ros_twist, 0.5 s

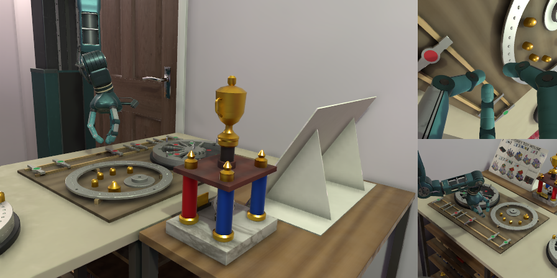R 400 -179 84, 31 -27 -91, 32 -87 37, 24, tips 0 -12 153, 29 17 153, -13 8 152. Base. Camera 1260 -828 353, -56 79 -24, 81 59 5

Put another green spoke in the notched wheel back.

twist: {linear: {x: -0.060, y: -0.129, z: -0.001}, angular: {x: 0.41, y: 0.03, z: -1.66}}
gripper: {position: 0.024}
thumb: {thumb_x: 0.000, thumb_y: 0.000, thumb_z: 0.000}
index: {index_x: 0.000, index_y: 0.000, index_z: 0.000}
middle: {middle_x: 0.000, middle_y: 0.000, middle_z: 0.000}
cmd_vel: {linear: {x: 0.000, y: 0.000}, angular: {z: 0.000}}
